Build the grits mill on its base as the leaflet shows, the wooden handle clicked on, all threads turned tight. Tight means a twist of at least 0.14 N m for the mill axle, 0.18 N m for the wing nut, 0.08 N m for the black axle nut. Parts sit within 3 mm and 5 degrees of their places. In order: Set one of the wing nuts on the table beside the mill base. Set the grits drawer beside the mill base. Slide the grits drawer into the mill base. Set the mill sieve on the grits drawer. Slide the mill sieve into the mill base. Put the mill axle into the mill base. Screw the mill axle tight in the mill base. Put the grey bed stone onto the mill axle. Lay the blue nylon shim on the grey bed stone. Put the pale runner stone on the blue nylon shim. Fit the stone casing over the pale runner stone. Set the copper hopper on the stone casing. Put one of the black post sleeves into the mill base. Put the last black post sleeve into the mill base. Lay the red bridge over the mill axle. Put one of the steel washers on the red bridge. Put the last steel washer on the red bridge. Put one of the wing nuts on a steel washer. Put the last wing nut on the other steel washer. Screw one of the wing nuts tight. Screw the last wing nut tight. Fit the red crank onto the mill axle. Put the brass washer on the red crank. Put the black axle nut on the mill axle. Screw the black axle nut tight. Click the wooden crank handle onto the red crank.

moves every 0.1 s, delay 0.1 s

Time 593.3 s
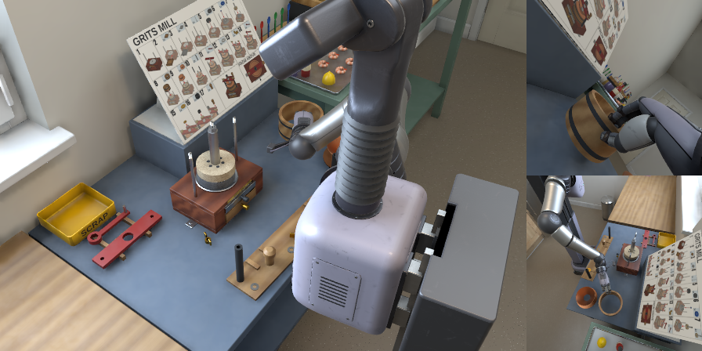C543 R522735550506582557509443582005t513529604i520547605m505547606r492535547e561656482

R500494498
R499487498501499500500
R498477495501495500500
R495470491501489500500
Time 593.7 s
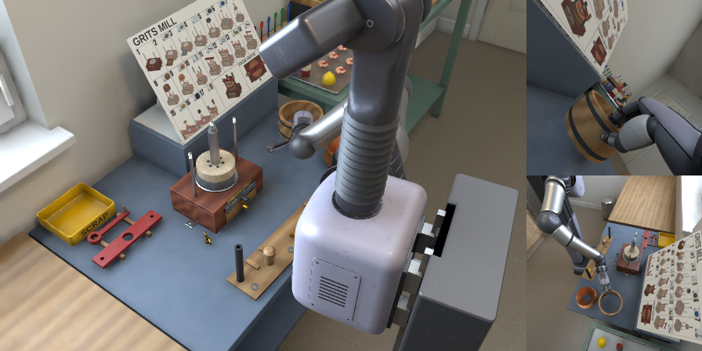C543 R522734550506582557509443582005t513529604i520547605m505547606r492536547e562655482

R491462486500481500500
R487455481500474500500
R484448477501469500500
R483442474501465500500e550475467
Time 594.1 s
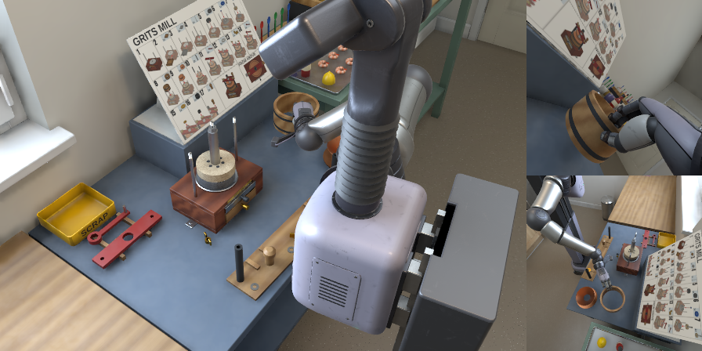C543 R520724547497582557496443582005t513529604i520547605m505547606r492536547e573650478

R481438472501462499500
R480436471501460499500
R479436471501459499500
R478437471501459500500
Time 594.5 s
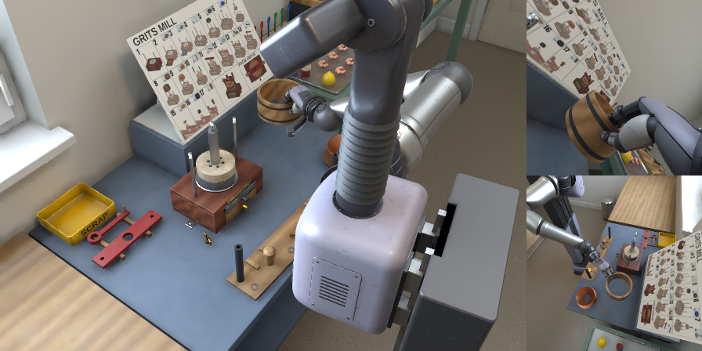C543 R513706539476582552465443574005t513529604i520547605m505547606r492536547e588643468

R476440470500459500500
R473444468500460500500
R468449466500460500500
R462455463500460500500
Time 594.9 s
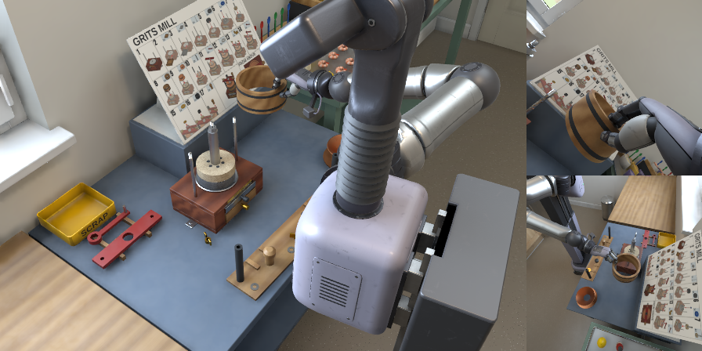C543 R505687530456582537437442552005t513529604i520547605m505547606r492536547e595638459

R457461461500460500500
R456468461500461500500
R458476463500463500500
R464485467500466500500
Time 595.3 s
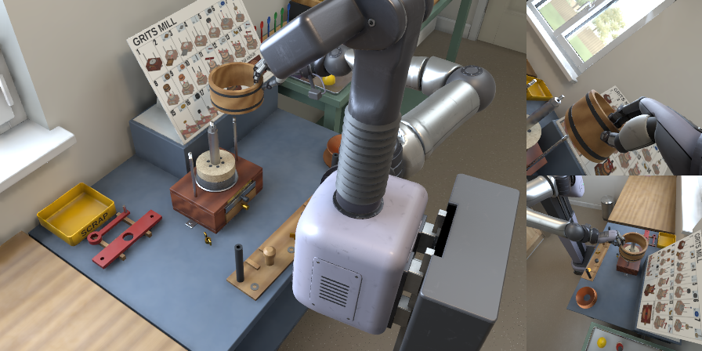C543 R493674517445582515421443521005t513529604i520547605m505547606r492536547e593642462

R471494472499472500500
R479501479499478500500
R485512485499485501500
R492526491500491501500
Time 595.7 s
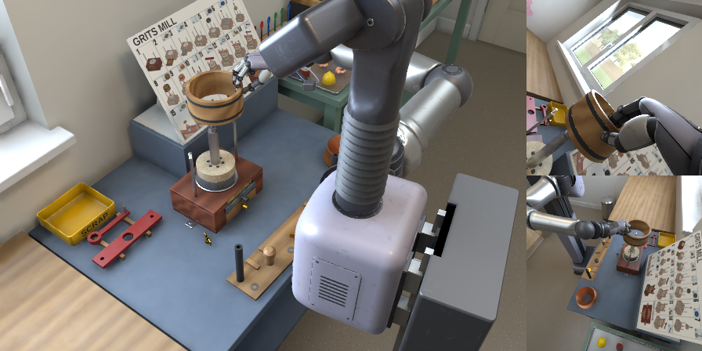C543 R483671508443582496418443494005t513529604i520547605m505547606r492536547e586645469

R496538495
R499546498
R500550499
R500552499500500500500
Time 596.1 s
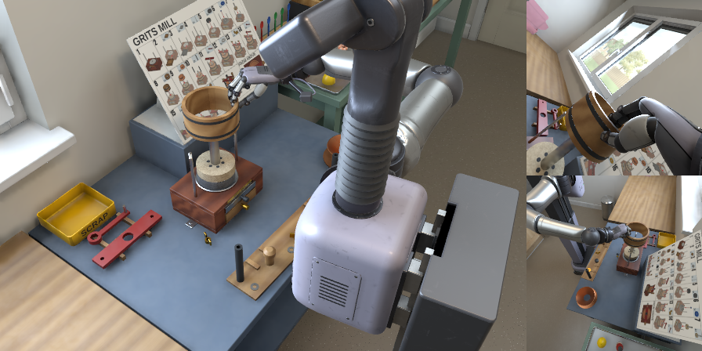C543 R481681506443582491419442488005t513529604i520547605m505547606r492536547e583647472

R500553498
R500552499i498493497m500493496
R499547499
R500539499
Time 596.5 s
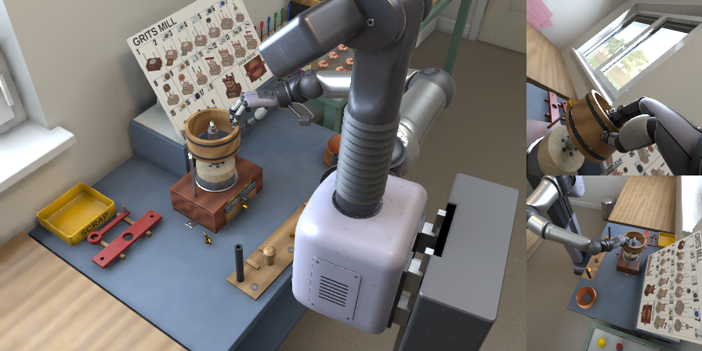C543 R481697505443582491419442488005t513529604i520547605m505547606r492536547e580650474

R500527499
hold
hold
hold
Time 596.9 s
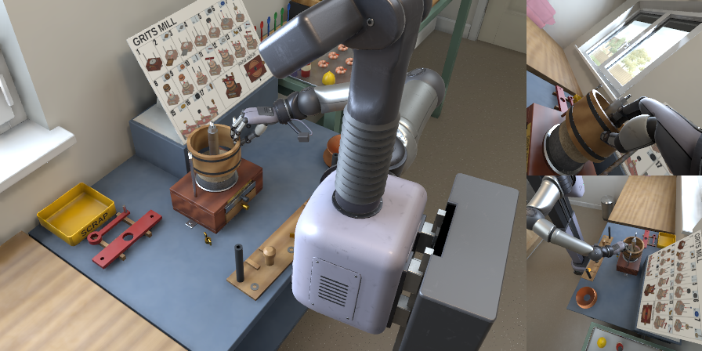C543 R481708506443582491419442488005t512529604i519546605m506547605r492536547e576651476

Ri499495498m499493497
hold
hold
R499500499
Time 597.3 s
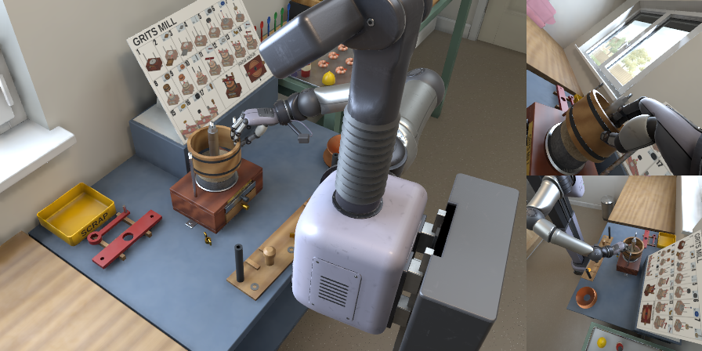C543 R481709506443582491419442488005t513529604i519547605m505547606r492536547e576651476

R499501499
R499507499
R500514499
R500520499
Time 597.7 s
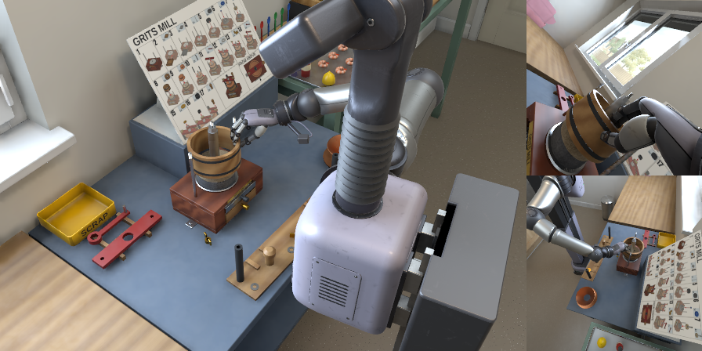C543 R481709506443582491419442488005t513529604i519547605m505547606r492536547e576651476

R500523500
R500522500
R500520500
R500516499
